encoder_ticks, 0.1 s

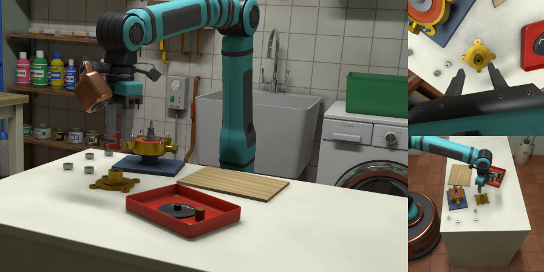R joints -2 3 98 0 79 15, 686 24 119, -1 0 -100, 22 98 0, 50. Camera 1495 763 351, -83 -52 -21, -54 84 6
2023,2083,3169,2046,2944,2217,50

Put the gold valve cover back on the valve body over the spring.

2021,2102,3203,2047,2887,2219,50
